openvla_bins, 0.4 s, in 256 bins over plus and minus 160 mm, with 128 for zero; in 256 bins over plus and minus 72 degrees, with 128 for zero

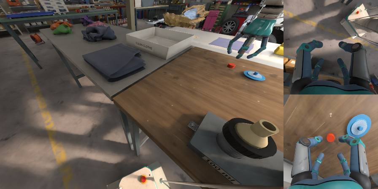R 449 -188 432, -1 69 72, -65 55 -53, 58, tips 0 -36 123, 35 0 123, 0 36 123, -36 0 123. L -454 -5 49, 0 69 72, 93 -26 25, 58, tips 0 35 123, 35 0 123, 0 -36 123, -36 0 123. Base. Head -21 46. Camera 250, 0 -69 -72

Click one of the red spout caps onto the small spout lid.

129 132 132 128 128 128 118 128 128 128 128 128 128 128 128 128 128 128 128 128 128 128 128 128 128 117 128 128 128 128 128 128 128 128 128 128 128 128 128 128 128 128 128
